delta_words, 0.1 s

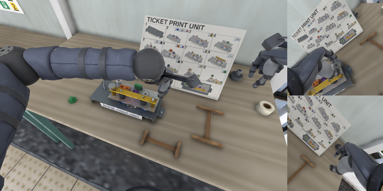R 358 320 331, 0 100 0, 18 0 98, 19, tips 15 23 125, 15 71 126, 6 43 74, -10 41 66, -21 39 60. L 69 389 336, 1 100 0, -42 1 -91, 22, tips 16 -26 124, 24 -63 125, 6 -62 125, -10 -42 57, -22 -41 51. Base. Head 0 50. Camera 1372, -1 77 64, 100 1 0

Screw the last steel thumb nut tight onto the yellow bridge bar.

R right 0 close 1t501500500i500500500m500500500r500501500l500500500 L left 24 up 9 near 8 ccw 5 close 15t500483496i499507498m499509497r500499500l501501500 B500500500
